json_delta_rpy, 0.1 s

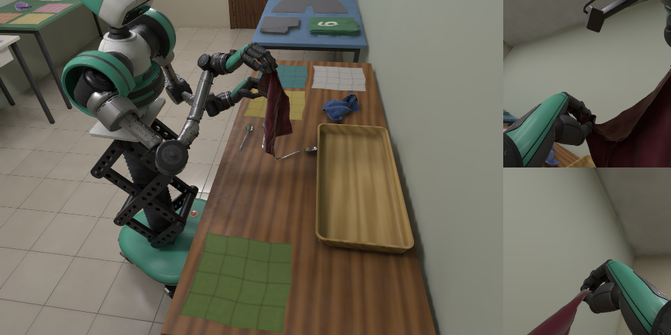R 531 -95 1240, 87 -35 -34, 31 -13 94, 0, tips 14 45 122, 20 54 125, 4 53 123, -13 50 122, -28 52 109. L 499 71 1066, 97 -21 -13, -24 -67 -70, 0, tips 15 -48 121, 23 -58 125, 4 -55 123, -13 -53 122, -27 -54 109. Base. Camera 626 -1031 1680, -13 74 -66, 99 15 -3

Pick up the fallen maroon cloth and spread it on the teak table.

{"right": {"position": {"x": 1.2, "y": -2.4, "z": -4.1}, "rotation": {"roll": -0.1, "pitch": -0.2, "yaw": 1.2}}, "left": {"position": {"x": 2.7, "y": 3.1, "z": 4.5}, "rotation": {"roll": 2.9, "pitch": 0.0, "yaw": 0.0}}}
